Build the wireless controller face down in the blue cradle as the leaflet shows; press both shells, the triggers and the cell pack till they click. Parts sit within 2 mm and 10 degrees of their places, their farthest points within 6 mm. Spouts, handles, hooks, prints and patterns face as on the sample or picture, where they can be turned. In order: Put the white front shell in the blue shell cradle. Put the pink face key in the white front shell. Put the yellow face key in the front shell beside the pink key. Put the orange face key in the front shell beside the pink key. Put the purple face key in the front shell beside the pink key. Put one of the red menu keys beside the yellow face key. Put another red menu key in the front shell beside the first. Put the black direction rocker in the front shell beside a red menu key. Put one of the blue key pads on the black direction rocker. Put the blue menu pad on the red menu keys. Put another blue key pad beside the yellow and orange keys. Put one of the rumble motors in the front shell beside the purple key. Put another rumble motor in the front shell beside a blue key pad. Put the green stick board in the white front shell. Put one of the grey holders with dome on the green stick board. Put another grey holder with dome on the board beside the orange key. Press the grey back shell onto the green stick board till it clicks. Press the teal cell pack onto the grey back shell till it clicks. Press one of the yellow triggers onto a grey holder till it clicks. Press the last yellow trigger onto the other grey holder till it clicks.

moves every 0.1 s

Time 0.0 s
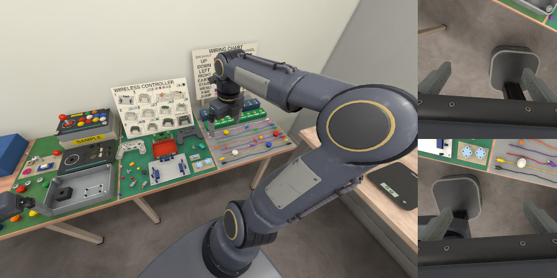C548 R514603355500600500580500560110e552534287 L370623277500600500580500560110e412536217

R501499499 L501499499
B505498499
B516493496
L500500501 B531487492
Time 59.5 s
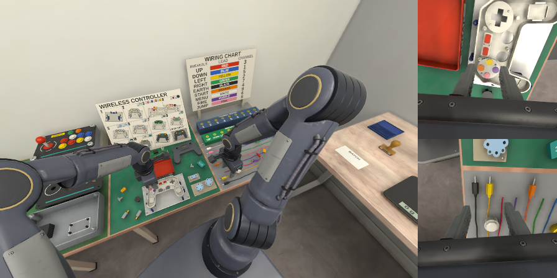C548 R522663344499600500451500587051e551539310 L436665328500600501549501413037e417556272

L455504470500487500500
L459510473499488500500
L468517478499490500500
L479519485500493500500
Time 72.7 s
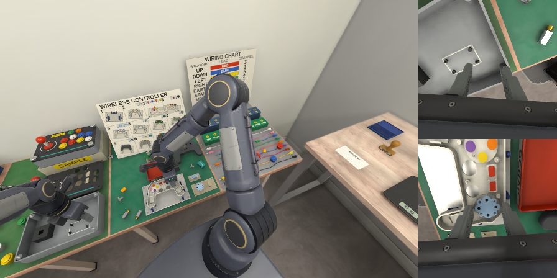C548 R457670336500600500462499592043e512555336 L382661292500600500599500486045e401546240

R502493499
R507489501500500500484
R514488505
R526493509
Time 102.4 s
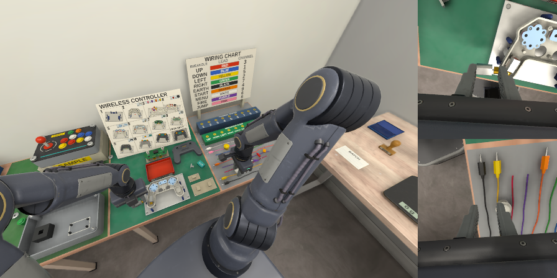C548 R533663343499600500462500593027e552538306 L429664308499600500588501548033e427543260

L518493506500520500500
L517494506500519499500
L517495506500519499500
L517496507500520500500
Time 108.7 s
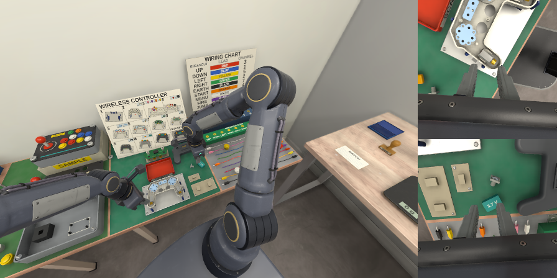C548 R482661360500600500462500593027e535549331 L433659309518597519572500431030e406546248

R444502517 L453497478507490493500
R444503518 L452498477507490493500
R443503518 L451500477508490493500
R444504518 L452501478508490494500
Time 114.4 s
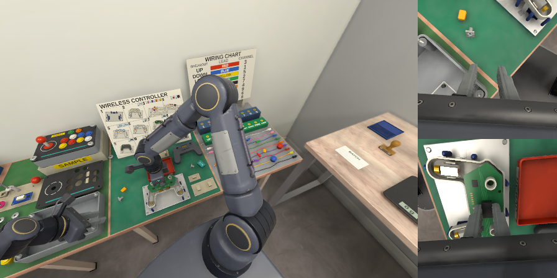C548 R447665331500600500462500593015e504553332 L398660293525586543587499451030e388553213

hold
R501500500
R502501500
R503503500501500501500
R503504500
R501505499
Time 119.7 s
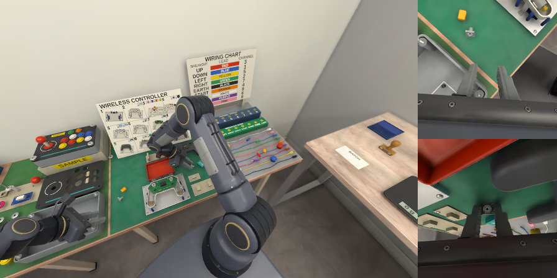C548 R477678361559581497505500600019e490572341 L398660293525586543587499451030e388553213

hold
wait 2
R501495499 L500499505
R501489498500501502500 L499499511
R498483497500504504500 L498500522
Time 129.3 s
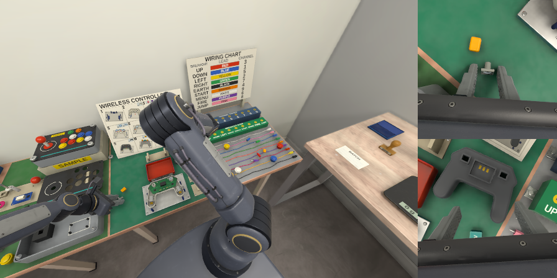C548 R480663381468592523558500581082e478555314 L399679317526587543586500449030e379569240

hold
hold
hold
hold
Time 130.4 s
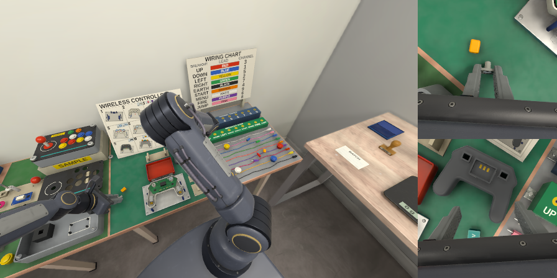C548 R481663382468593520553500585082e478556315 L399675317526587541585500447019e380566239

R503498506497484495500 L507481502495512504500
R504498507497482494500 L510488503494515505500
R504499507498482494500 L511493503493517506500
R504499507498481494500 L511494503492518508500
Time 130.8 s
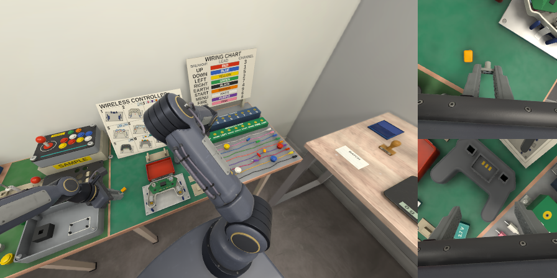C548 R482662385473596509531500595082e478559319 L403669318527592528572500431019e385562243

R504499507498481493500 L511495503493517508500
R504499507499481493500 L511495503494517508500
R504499507500482493500 L511495503495517508500
R504499507500482493500 L511495503495518509500
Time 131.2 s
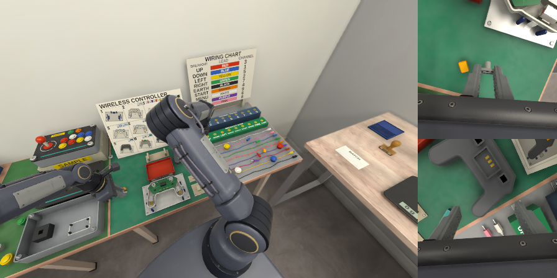C548 R483662388481598501505500600082e477563323 L407667319521597514553500415019e390561251

R504500507500481493500 L512495502495518509500
R504500507501481493500 L511495503496517509500
R504500507502481493500 L511495503497517510500
R504500507502482493500 L511496502497517510500
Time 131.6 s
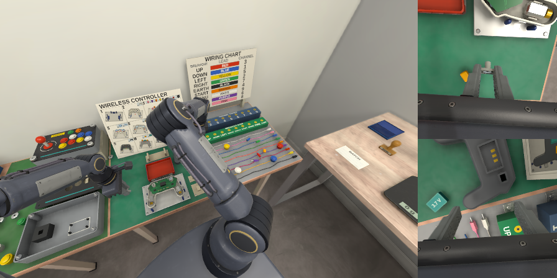C548 R485662391491600498478500598082e476566324 L411665321510599504531500405019e396559257

R503501507502483494500 L512496502498518510500
R502501506502486495500 L511496503498518510500
R502500503501490497500 L511496503499518510500
R502499502501494498500 L510496502500517510500
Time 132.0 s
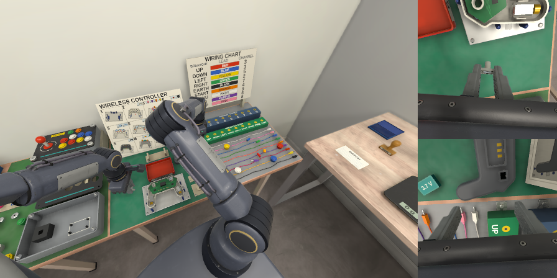C548 R485663393499600499458500591082e474568325 L416664322496600500505500400019e403557262

L511496502501517510500
L510496503501517510500
L511496503501518510500
L511496502502517510500
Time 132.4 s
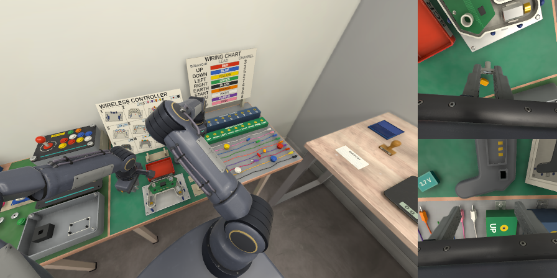C548 R486663394500600500456500590082e474568325 L420663324482598503480500402019e409555265

L511496502503517509500
L510497502504517509500
L510497503504517509500
L511497503505517509500
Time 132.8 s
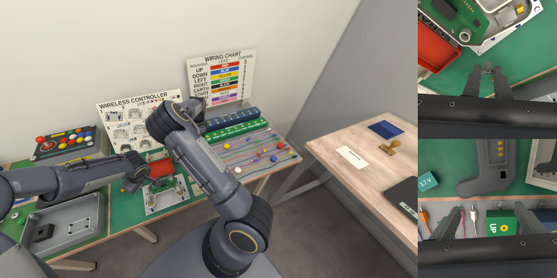C548 R486663394500600500457500590082e474568325 L424662325472595514456500410019e416552266

L511497503505517508500
L511497502506518508500
L511497502506518508500
L510498502507517508500
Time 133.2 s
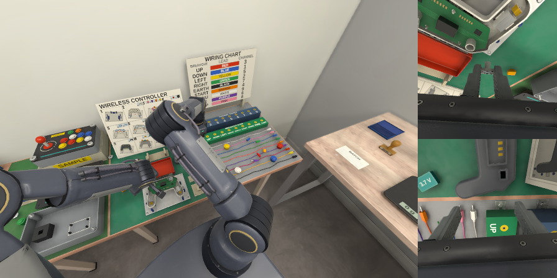C548 R486663394500600500457500590082e474568325 L429661327466589529435500424019e422549265

L510498503507517507500
L511498502508518506500
L511497502508518506500
L510498502508517506500
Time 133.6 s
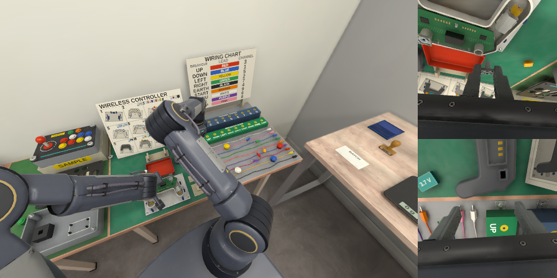C548 R486663394500600500457500590082e474568325 L433660328467582547418500443019e426547265

L509501503508515505500
L508504502507513503500
L506506501505510502500
L504507500504507501500
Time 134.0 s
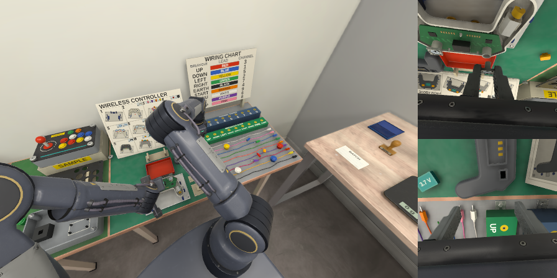C548 R486663394500600500457500590082e474568325 L436661329473575560409500459019e425549267

L502505500502503501500
hold
hold
hold
hold
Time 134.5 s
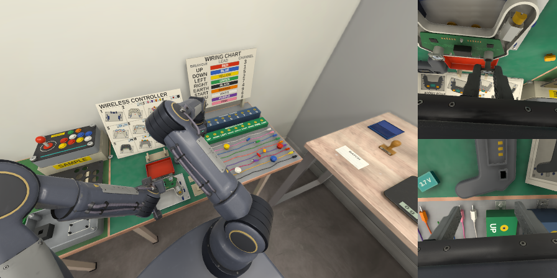C548 R486663394500600500457500590082e474568325 L437663329474574562408500461019e424550268

hold
L499499498
hold
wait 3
L500500500500501500500
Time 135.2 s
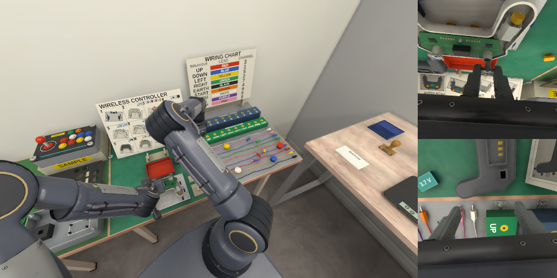C548 R486663394500600500457500590082e474568325 L436663329474574562408500461019e424550268

L501502500
L500504500
L500505499
L500505499
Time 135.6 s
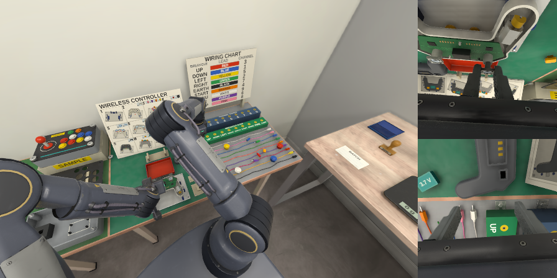C548 R486663394500600500457500590082e474568325 L436665329475574562407500462019e424551269

L501505499
L500505499
L500505499
L500503499
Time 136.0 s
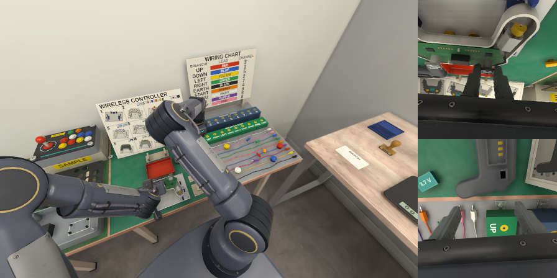C548 R486663394500600500457500590082e474568325 L436667329475574562407500462019e423553271

hold
hold
L500499499500500500510
L500499499500500500507
hold
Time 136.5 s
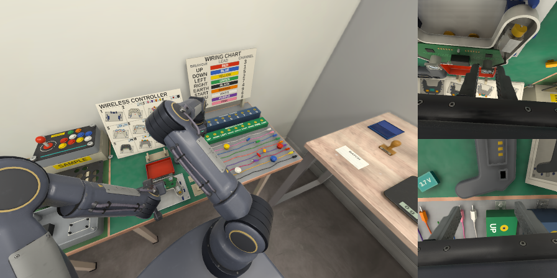C548 R486663394500600500457500590082e474568325 L436667329475574562407500462029e423553272

hold
R499499498
R495500498 L501496499
R489501496 L500491499
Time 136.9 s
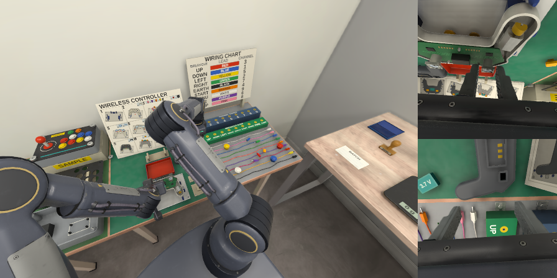C548 R484663394500600500457500590082e474568325 L437666329475574562407500462026e423553271

R478505494 L498485498500499500500
R468508492 L493482496499498500500
R463511491 L484485493498495499500
R463513491 L475489489498491498500
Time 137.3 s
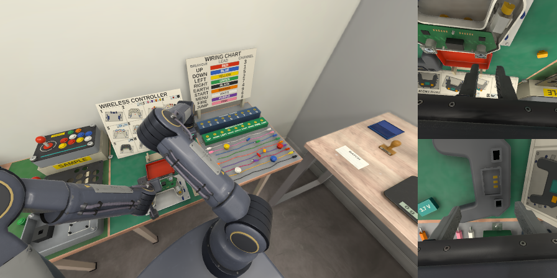C548 R471667391500600500457500590082e469572322 L432660328472576559410500457026e423548265

R471512493 L463492484497487498500
R483508496 L455492481495484498500
R492503497 L450493480495483497500
L450494480495482496500
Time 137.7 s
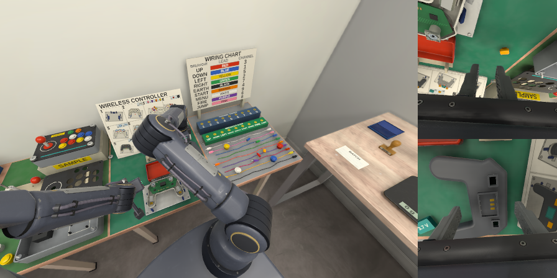C548 R465670389500600500457500590082e465575320 L414657320464580547421501439026e420544256

R500499499 L449496479495482496500
L449497479495482496500
L449500479496482496500
L448501479496482496500
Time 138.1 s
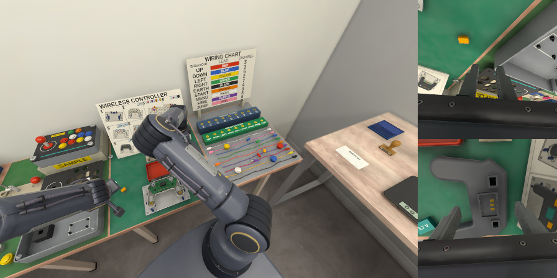C548 R465670389500600500457500590082e465575320 L392657312459585532440500420026e414542249

L448503479496482495500
L451504479497482495500
L456505481498484495500
L463505484498487496500
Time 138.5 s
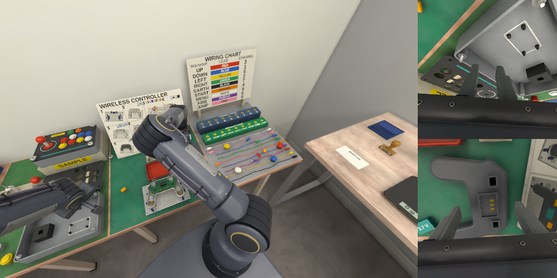C548 R465670389500600500457500590082e465575320 L373659304459590518460501408026e407545245

L473504489498490498500
L485502494499494499500
L494500496
hold
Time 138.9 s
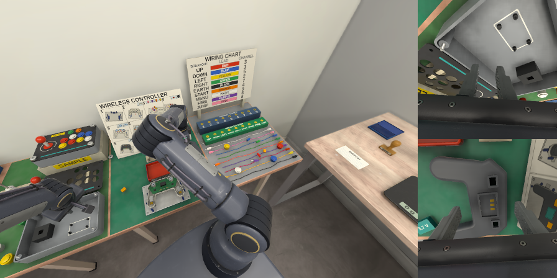C548 R465670389500600500457500590082e465575320 L367660302460591514467500406026e403547244

L501499499
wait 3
L501499500
hold
hold
R501505500500499500500 L502500500
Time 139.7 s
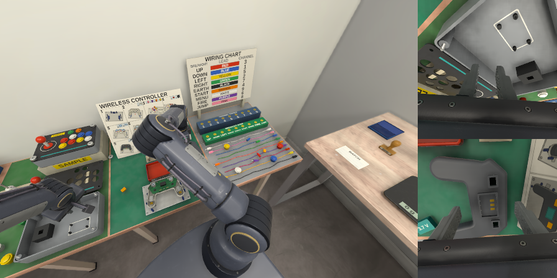C548 R465670389500600500457500590082e465575320 L367660302460590514467500406026e403547244

R501511501
R501517501
R501517501 L500499499
R501513500501500500500
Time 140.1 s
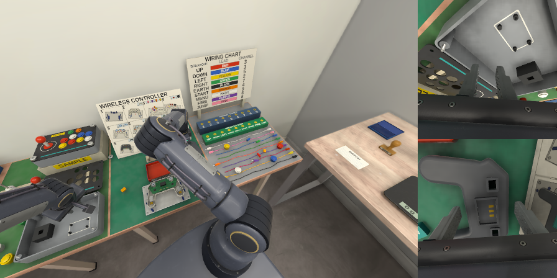C548 R465677390500600500456500590082e465579322 L367660302460590514467500406026e403547245

R501507499
R500503499
hold
hold
R501499499500500500472
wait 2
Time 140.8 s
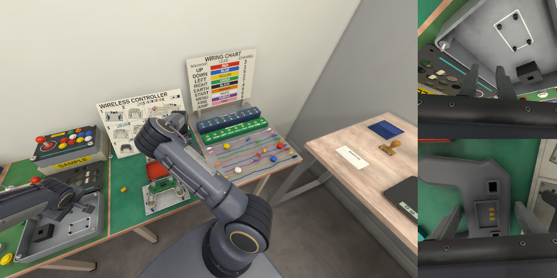C548 R465679390500600500456500590082e464580322 L367660302460590514467500406026e403547245

hold
hold
hold
hold
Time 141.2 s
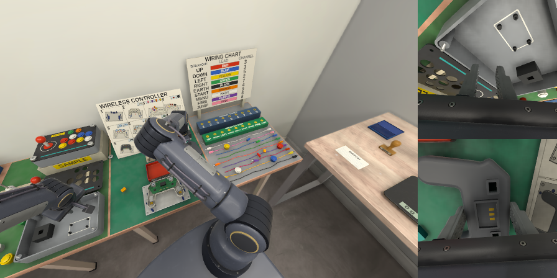C548 R465679390500600500456500590065e464580322 L367660302460590514467500406026e403547245

R501495500
R500489499
R498482493
R496477485
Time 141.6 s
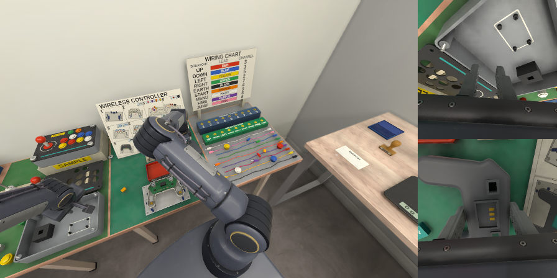C548 R465675389500600500456500590065e464577320 L367660302460590514467500406026e403547244

R493475473500501500500
R490475462
R486477453499502500500
R485479449499502499500
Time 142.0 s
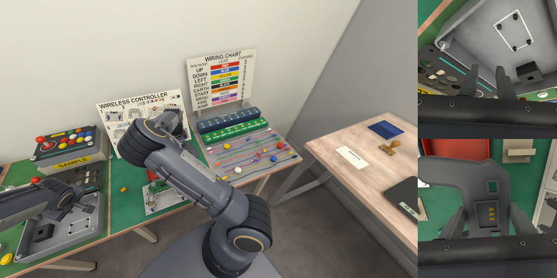C548 R461665375500600500457499590065e463568306 L367660302460590514467500406026e403547245

R484484446500502499500
R484488444500501500500 L501499500
R485494446499502500500
R484498445499502500500
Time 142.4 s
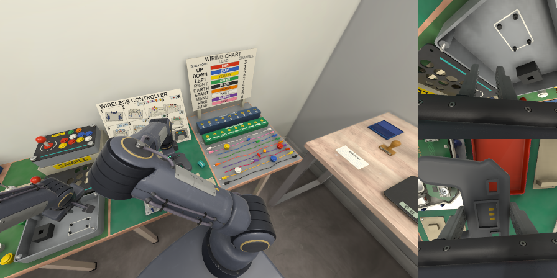C548 R454660353500600500460500592065e462561285 L367660302460590514467500406026e403547245

R485503449
R486507453500501500500
R490511463
R494512475499501500500
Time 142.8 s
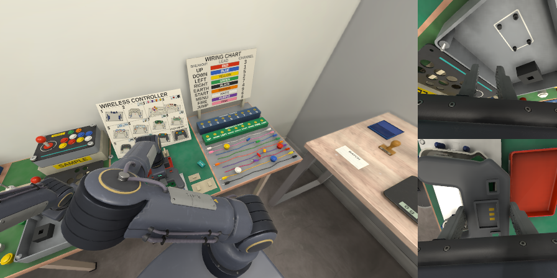C548 R448663334500600501461499592065e462561270 L367660302460590514467500406026e403547245

R497511487
R499509496
R501505499
hold
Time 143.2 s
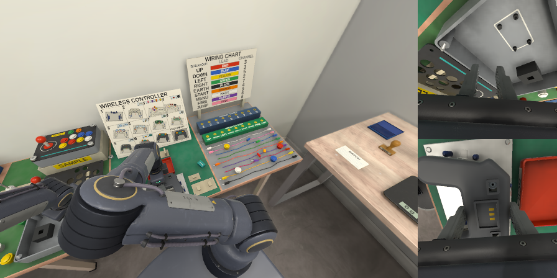C548 R447667331501600500462501592065e461563268 L367660302460590514467500406026e403547245

hold
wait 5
R502500500
R502501501
R502502501501500500500
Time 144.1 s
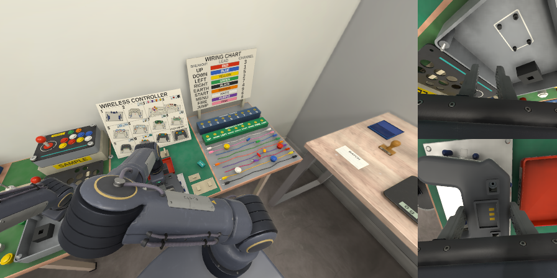C548 R447667331500600500462501592065e461563269 L367660302460590514467500406026e403547245

R502504500
R502505500
R501505500
R501504500
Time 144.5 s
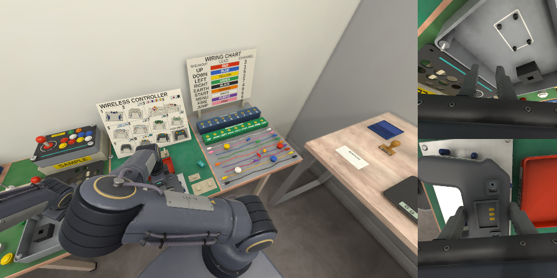C548 R447669331501600501462500592065e460564269 L367660302460590514467500406026e403547245

hold
R501499500
hold
hold
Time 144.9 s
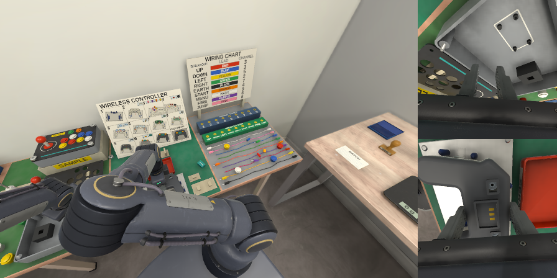C548 R447669331501600500462500592065e460564269 L367660302460590514467500406026e403547245

hold
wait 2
R502504500
R502508500
R502511500
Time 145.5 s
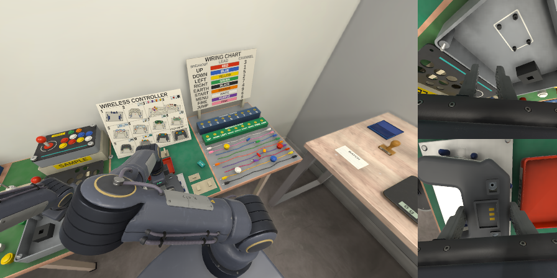C548 R447669331500600500462500592065e460564270 L367660303460590514467500406026e403547245

R502514500
R502514500
R501515500
hold
R501514500
R502509500
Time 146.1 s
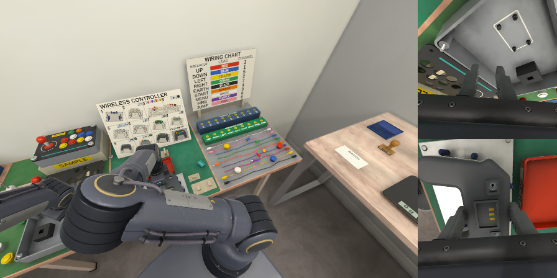C548 R447669332500600500462500592065e459564270 L367660303460590514467500406026e403547246

R502504500
R502500500
R502498500
hold
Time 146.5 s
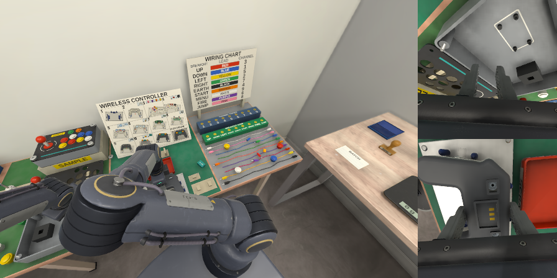C548 R447669331500600500462500592065e460563269 L367660302460590514467500406026e403547245

hold
hold
hold
R501499500500500500500
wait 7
R501499500500500500510
R501499500500500500508
